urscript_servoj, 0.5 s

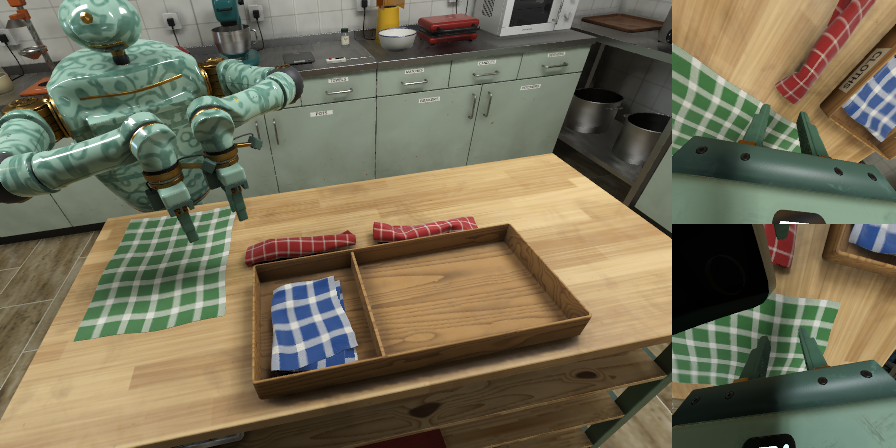R joints 102 14 -79 80 125 -122 18, 573 -45 133, 9 1 -100, 100 -2 9, 40. L joints 109 19 -88 82 128 -112 9, 573 68 133, 8 -1 -100, 100 -3 8, 38. Torso joints 227. Base. Camera 1242 -96 606, -65 41 -63, 57 82 -6
servoj([1.7888, 0.2501, -1.3716, 1.3983, 2.1856, -2.1312, 0.3174]) # right
rq_move(161) # right
servoj([1.9028, 0.3283, -1.5425, 1.4389, 2.2319, -1.9587, 0.1494]) # left
rq_move(166) # left
set_torso([0.227])
set_base([0.000, 0.000, 0.0000])

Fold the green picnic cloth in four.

servoj([1.7877, 0.2494, -1.3720, 1.3988, 2.1844, -2.1302, 0.3178]) # right
servoj([1.9022, 0.3282, -1.5424, 1.4376, 2.2315, -1.9587, 0.1482]) # left
set_base([-0.008, -0.021, 0.0236])
